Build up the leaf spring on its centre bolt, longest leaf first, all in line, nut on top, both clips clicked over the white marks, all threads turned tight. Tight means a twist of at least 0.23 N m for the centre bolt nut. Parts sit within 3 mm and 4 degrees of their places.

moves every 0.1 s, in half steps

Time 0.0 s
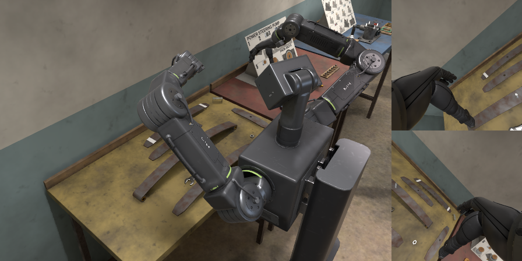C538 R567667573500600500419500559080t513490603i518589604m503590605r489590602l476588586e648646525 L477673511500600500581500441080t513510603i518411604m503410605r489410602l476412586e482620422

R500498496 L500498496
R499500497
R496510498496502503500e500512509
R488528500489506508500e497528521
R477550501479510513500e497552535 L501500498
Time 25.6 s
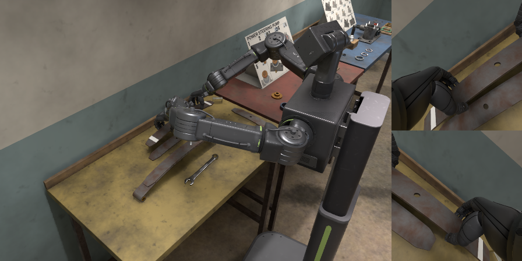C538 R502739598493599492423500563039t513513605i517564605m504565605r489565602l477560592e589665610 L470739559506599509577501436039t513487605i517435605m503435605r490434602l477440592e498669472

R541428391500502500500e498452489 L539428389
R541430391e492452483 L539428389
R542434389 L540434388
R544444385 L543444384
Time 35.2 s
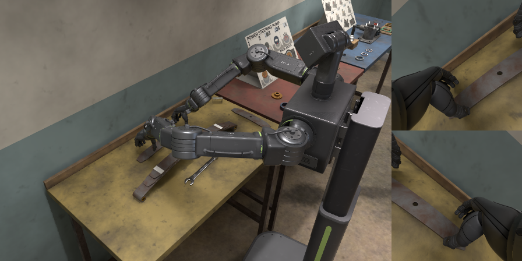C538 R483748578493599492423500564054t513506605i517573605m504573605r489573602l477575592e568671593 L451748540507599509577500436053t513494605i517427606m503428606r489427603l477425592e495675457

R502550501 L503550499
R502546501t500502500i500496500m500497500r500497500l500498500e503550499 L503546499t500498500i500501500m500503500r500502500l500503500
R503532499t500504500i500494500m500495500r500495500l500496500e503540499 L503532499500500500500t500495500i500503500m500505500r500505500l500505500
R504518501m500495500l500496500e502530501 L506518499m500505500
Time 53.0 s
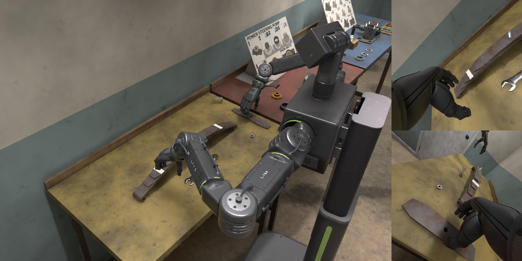C538 R569748607500600500430500428054t513506604i517572605m503573605r489574602l477575591e651677617 L480721476500600500580500440058t513496605i518425605m503425605r489425602l477424592e528677392

hold
hold
hold
R499500497 L501498498
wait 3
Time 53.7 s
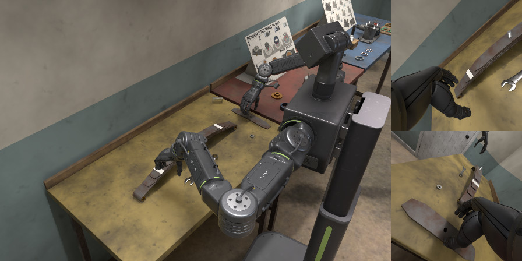C538 R568748607500600500430500428054t513506604i517572605m503573605r489574602l477575591e651677618 L480720476500600500580500440058t513496605i518425605m503425605r489425602l477424592e528677392

R504520501
R506538502
R506550502
R504546501t500504500i500496500m500497500r500497500l500496500
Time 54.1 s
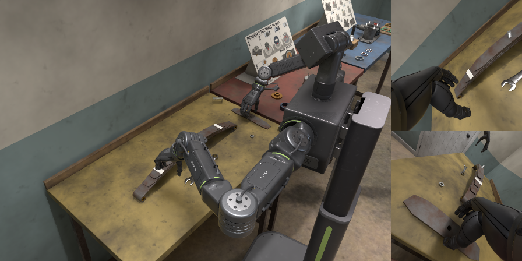C538 R569753607500600500430500428054t513506604i517572605m503573605r489574602l477575591e649678618 L480720476500600500580500440058t513496605i518425605m503425605r489425602l477424592e528677392

R504532501t500506500i500494500m500495500r500495500l500494500
R504518498m500495500r500495500l500495500
Rt500505500i500495500m500495500r500495500l500495500
Rt500504500i500495500m500495500r500495500l500494500
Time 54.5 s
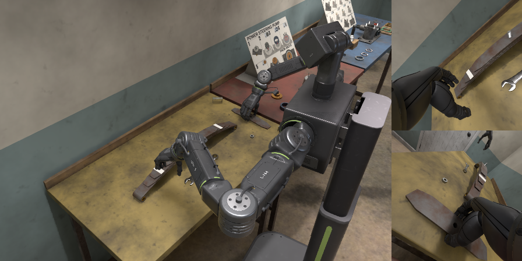C538 R569757607500600500430500428044t513511604i517567605m503568605r489569602l477569592e648679618 L480720476500600500580500440058t513496605i518425605m503425605r489425602l477424592e528677392

Rt500499500i501500500m500495500r500495500
Rt500505500i500498500m500499500r500495500
Rt501519497i500491499m500496499r500498500
Rt503532492i500484497m500493498r500497499
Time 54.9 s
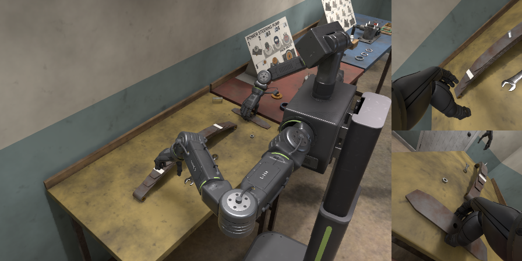C538 R569758607500600500430500428041t512511604i517565605m503566605r489565602l477563592e648679618 L480720475500600500580500440058t513496605i518425605m503425605r489425602l477424592e528677392

Rt503535489i500483496m500491497r501495499
Rt503535489i499481496m501489498l500498500
hold
Rr500495499l500498500
Rm500489497
hold
R501494498
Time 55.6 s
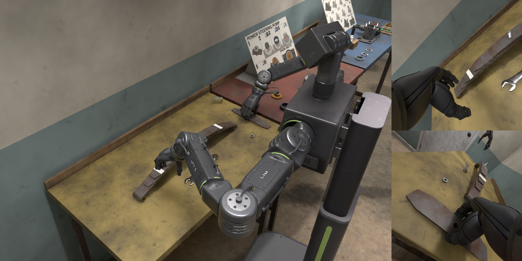C538 R569758607500600500430500428039t512513604i517565605m503565606r489565602l477561592e648679618 L480720476500600500580500440058t513496605i518425605m503425605r489425602l477424592e528677392

R499482497
R492470487500506500500e504488501
R480458472502514501500e502484501 L501498498
R467452452500526500500
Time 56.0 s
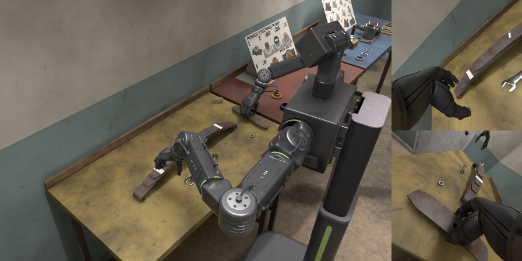C538 R568754606500600500428500430039t513513605i517565605m503565606r489565602l477561592e649678618 L480720476500600500580500440058t513496605i518425605m503425605r489425602l477424592e528677392

R453444433500538500500
R443442419500544500500
R439442414499548502500
R439444412499548502500
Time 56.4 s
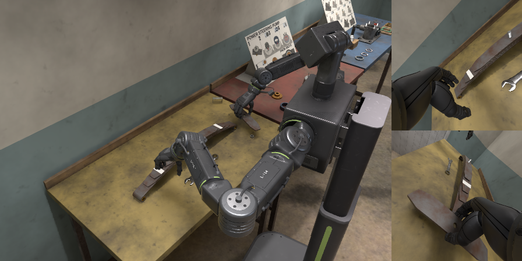C538 R559746594501600501414501449039t513513605i517565605m503565606r489565602l477561592e645675619 L480720476500600500580500440058t513496605i518425605m503425605r489425602l477424592e528677392

R439444412498550503500
R439448412499550502500
R439450412501550503500
R437456410501550503500e384484502
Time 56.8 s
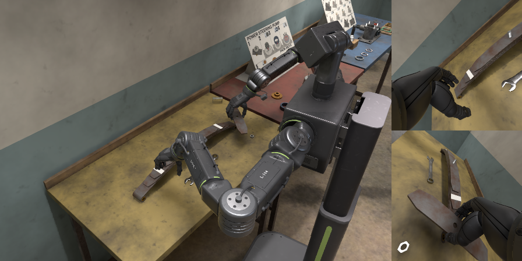C538 R547736577501600501402502479039t514513605i517565605m503565606r489565602l477561592e632672621 L480720476500600500580500440058t513496605i518425605m503425605r489425602l477424592e528677392

R435460409499550504500e367486491
R437466410498550503500e357488480
R437472413498548503500e355492469
R439480414499548502500t501534488e351494454
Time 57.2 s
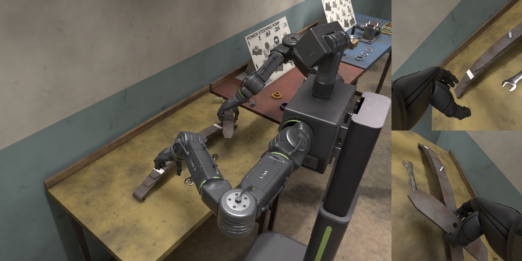C538 R535731563501600500400501508039t514513605i517565605m503565606r489565602l477561592e609670619 L479720476500600500580500440058t513496605i518425605m503425605r489425602l477424592e528677392

R441486415499548502500e350482437
R439486414499548502500e352462419
R440486413501548503500e359446402
R440486413501548503500e370438385
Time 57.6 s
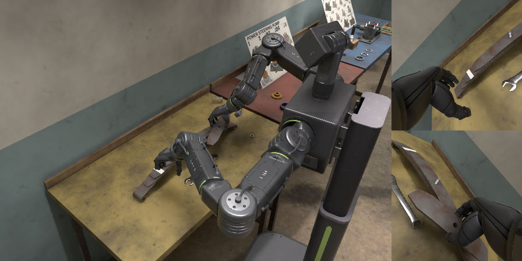C538 R526730550501600500405501532039t514514604i517565605m503565606r489565602l477561592e584665606 L479720476500600500580500440058t513496605i518425605m503425605r489425602l477424592e528677392

R442486414501550503500e384438374
R442486417501548503500e402442369
R446488422502546501500t500534489i501480495e419448368
R457488438499536502500e444460392
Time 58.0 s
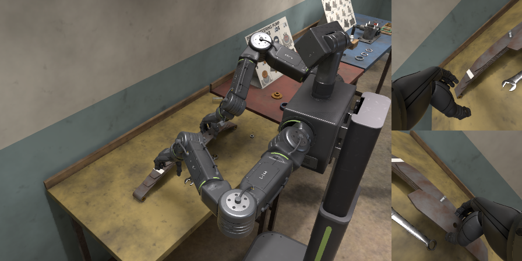C538 R515729535500600500418500558039t513514604i517565606m503565606r489565602l477561592e565655585 L479720475500600500580500440058t513496605i518425605m503425605r489425602l477424592e528677392

R476492463e470476432
R493494486499508502500
hold
hold
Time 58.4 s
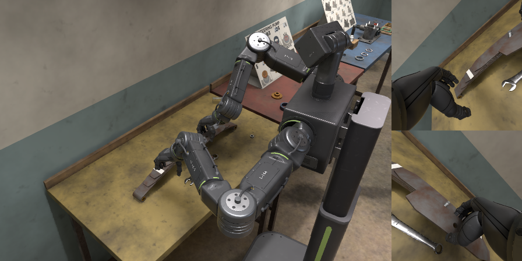C538 R512728531500600500424500565039t512513604i519565605m503565606r489565602l477561592e562652577 L480720476500600500580500440058t513496605i518425605m503425605r489425602l477424592e528677392

hold
R480496501e495494485
R456494502
R437494504499500502500e486526488
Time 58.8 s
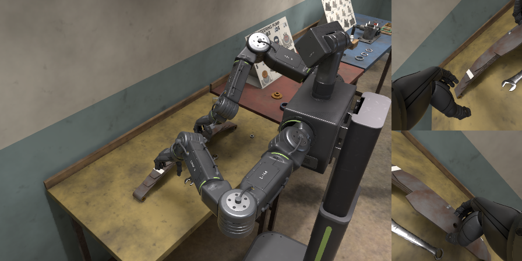C538 R507728531500600500424500565039t512513604i519565605m503565606r489565602l477561592e561651575 L480720475500600500580500440058t513496605i518425605m503425605r489425602l477424592e528677392

R432494505e484550499
R439496505e483562503
R451500506e486560503
R471504505
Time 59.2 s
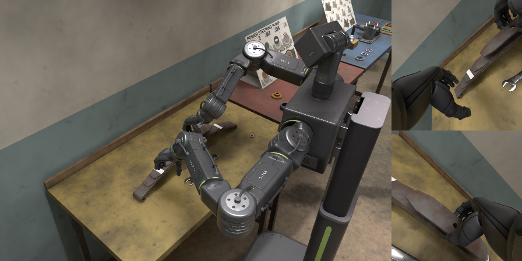C538 R497728532500600499424501565039t512513604i519565605m503565606r489566602l477561592e559660575 L479720476500600500580500440058t513496605i518425605m503425605r489425602l477424592e528677392

R487508501
R500512500
R502512501
R503508502499500502500t503535488r500496500e499516504
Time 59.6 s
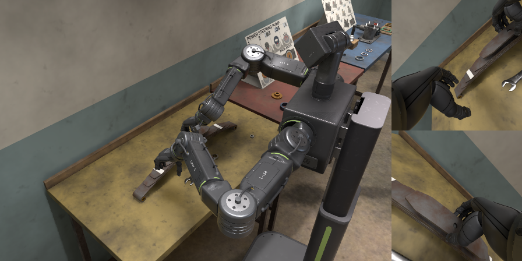C538 R495730532500600499424500565039t512513604i519565605m503565606r489566602l477561592e558664575 L480720475500600500580500440058t513496605i518425605m503425605r489425602l477424592e528677392

hold
hold
hold
hold
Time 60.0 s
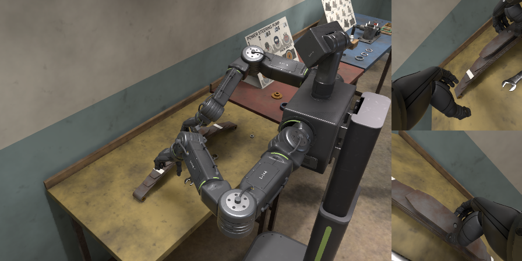C538 R495731532499600499424500565039t512513604i519565605m503565606r489566602l477561592e558665576 L479720475500600500580500440058t513496605i518425605m503425605r489425602l477424592e528677392

hold
hold
R504496501
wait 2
Rt504535488i498481495r500495499
hold
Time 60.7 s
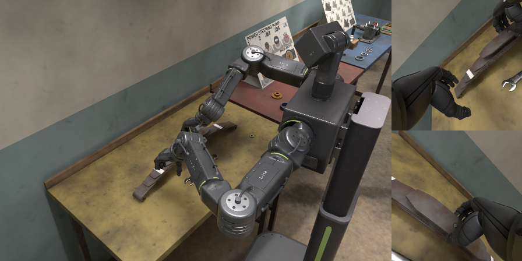C538 R496731532499600499424500565039t513513605i518565605m503565606r489565602l477561592e558665576 L479720475500600500580500440058t513496605i518425605m503425605r489425602l477424592e528677392

hold
R504504501
R504510501
R504514501
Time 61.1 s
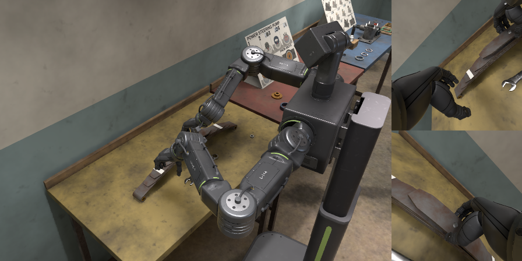C538 R496732532499600499424500565039t514513605i517565605m503565606r489565602l477561592e558666576 L479720475500600500580500440058t513496605i518425605m503425605r489425602l477424592e528677392

R503514499500502500500t501527493i500485497m500492498r501497500
R503510499t500509499i500495500m500497500r500499500
Rt500499500i500501500m500501500r500501500l500501500
R504500501t500499500i500501500m500501500r500501500l500502500
